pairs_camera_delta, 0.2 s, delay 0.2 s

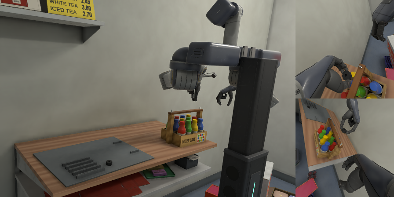R 533 36 1739, -7 98 19, -98 -11 16, 38, tips 15 21 124, 24 73 125, 7 73 125, -9 40 66, -21 39 60. L 313 0 1670, -8 98 18, 3 18 -98, 23, tips 15 -27 124, 24 -66 125, 6 -64 125, -10 -42 56, -22 -42 51. Base. Camera 564, 8 -98 -19

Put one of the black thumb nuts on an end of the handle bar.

R: position x=+0 y=-1 z=+0 rotation rx=+0.0 ry=+0.0 rz=+0.1 grip=+1 thumb thumb_x=+0 thumb_y=+0 thumb_z=+0 index index_x=+0 index_y=-1 index_z=+0 middle middle_x=+0 middle_y=-1 middle_z=+0 ring ring_x=+0 ring_y=+0 ring_z=-1 little little_x=+0 little_y=+0 little_z=-1 | L: position x=+49 y=+4 z=+31 rotation rx=+0.2 ry=+5.2 rz=+0.9 grip=-15 thumb thumb_x=+1 thumb_y=-13 thumb_z=-3 index index_x=-1 index_y=+6 index_z=-2 middle middle_x=+0 middle_y=+6 middle_z=-2 ring ring_x=+0 ring_y=+0 ring_z=+0 little little_x=+1 little_y=+0 little_z=+0 | base forward=+0 left=+0 turn_left=+0.0
